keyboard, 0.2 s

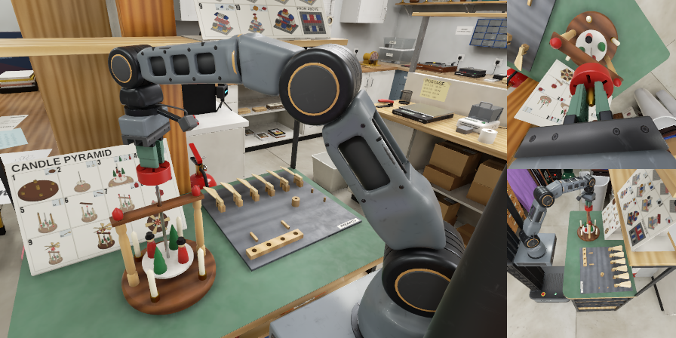R -209 274 554, 1 100 0, -20 0 -98, 14. Base. Camera 622, 1 47 88, 100 -2 0

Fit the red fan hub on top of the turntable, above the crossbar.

> d1 f4 w1 q1 x6
